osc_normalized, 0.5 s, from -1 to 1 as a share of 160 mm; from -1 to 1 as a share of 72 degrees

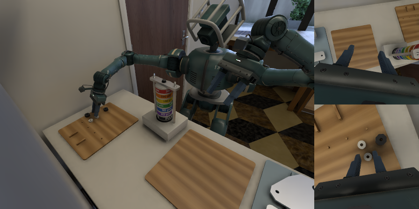R 531 -499 47, 39 -16 -91, -37 -93 0, 31. L 492 128 321, 47 -34 -81, -59 -81 0, 63. Base. Camera 914 168 573, -69 -43 -59, -50 86 -4

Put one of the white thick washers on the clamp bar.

[0.000, -0.002, -0.076, 0.002, 0.000, -0.004, 0.44, 0.000, 0.000, 0.000, 0.000, 0.000, 0.000, -0.15, 0.000, 0.000, 0.000]
